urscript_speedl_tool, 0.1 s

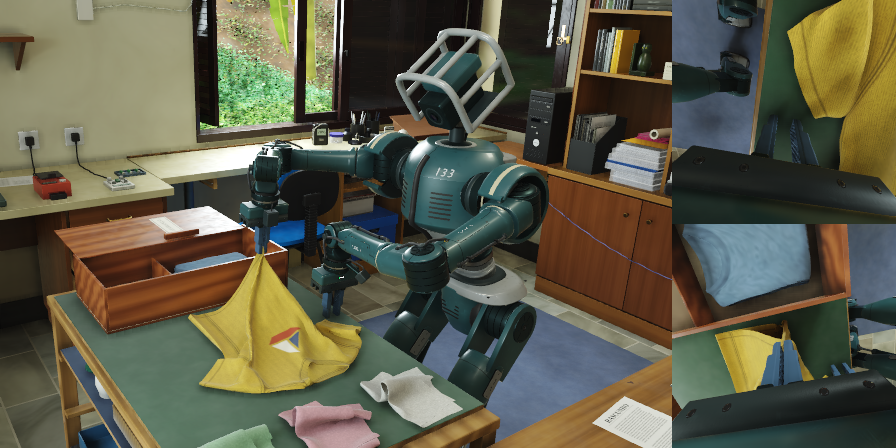R -166 598 1556, -8 99 8, 82 2 57, 2. L 13 739 1503, -6 100 7, -82 -1 -58, 20. Base. Camera 764, 1 32 95, 100 -3 0

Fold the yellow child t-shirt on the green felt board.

speedl(in_tool([0.000, 0.000, 0.000, 0.00, 0.00, 0.00]), a=5) # right
rq_move(255) # right
speedl(in_tool([0.000, 0.001, -0.005, 0.00, 0.00, 0.00]), a=5) # left
rq_move(207) # left
set_base([0.000, 0.000, 0.00])
